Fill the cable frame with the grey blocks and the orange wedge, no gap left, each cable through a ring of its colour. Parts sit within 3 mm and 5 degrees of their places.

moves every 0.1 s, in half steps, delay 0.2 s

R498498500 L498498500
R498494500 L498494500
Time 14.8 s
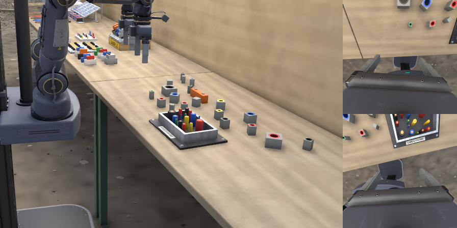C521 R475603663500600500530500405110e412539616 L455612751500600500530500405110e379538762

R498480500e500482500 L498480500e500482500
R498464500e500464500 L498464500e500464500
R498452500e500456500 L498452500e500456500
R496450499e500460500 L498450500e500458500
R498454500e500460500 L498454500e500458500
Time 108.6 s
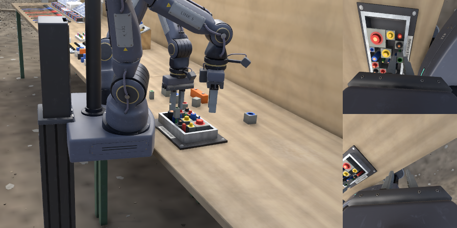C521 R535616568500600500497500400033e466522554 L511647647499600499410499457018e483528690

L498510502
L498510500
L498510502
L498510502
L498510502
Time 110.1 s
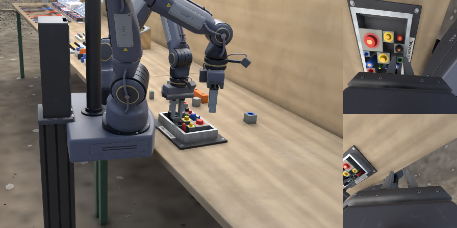C521 R535616568500600500497500400033e466522554 L511656647499600499410498457018e490532686

L498510502
L498510502
L498508502500500500510
L498506502500500500505
hold
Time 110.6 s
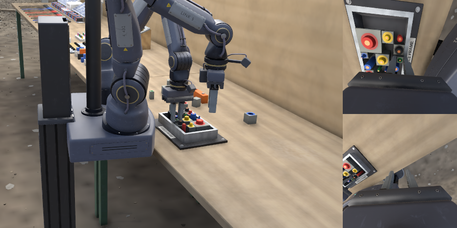C521 R535616568500600500497500400033e466522554 L511658647499600499410498457018e492533684

hold
hold
hold
hold
hold
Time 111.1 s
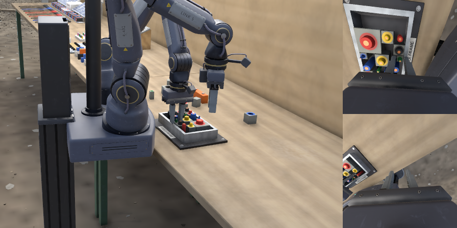C521 R535616568500600500497500400033e466522554 L511659647499600499410498457023e493533684

L498484500
L497470504
L498462522500490500500
L497460546500480500540
L496470575500472500540
L494482595500466500540
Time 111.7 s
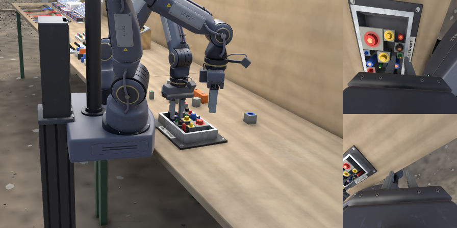C521 R535616568500600500497500400033e466522554 L511654649499600499411498454023e488531688

L494494603502462500540
L496498603502462500537
L494498603502462500500
L494498603502464498500
L494500605500464498500
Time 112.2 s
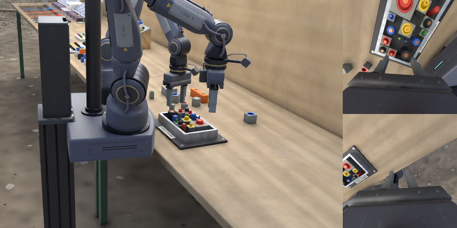C521 R535616568500600500497500400033e466522554 L510650674499600499430498429069e475527702

L496500605500462500500
L496500605502462500500
L496498605502462500500
L497498601502462500500
L494500603502462500500
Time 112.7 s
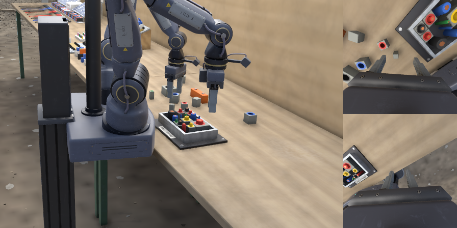C521 R535616568500600500497500400033e466522554 L509650703500600499460499409077e465527711

L494500603502464500500
L494498603502464498500
L496498605502462498500
L496500605500462500500
L496502603500462500500
